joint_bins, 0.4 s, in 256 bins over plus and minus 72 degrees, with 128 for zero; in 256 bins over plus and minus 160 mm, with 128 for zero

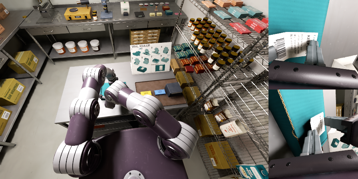R joints -44 70 18 75 61 -44 72, 544 89 104, 81 -7 -59, 59 -6 81, 0. L joints -11 78 -4 66 -2 23 -86, 636 86 102, 29 -4 -96, 94 -15 29, 0. Torso joints 917. Base. Head -8 56. Camera 15 -10 901, 55 -8 -83, -14 -99 0

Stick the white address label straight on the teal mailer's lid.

128 130 129 127 127 126 129 0 127 134 128 122 129 128 127 0 128 128 128 128 128 128
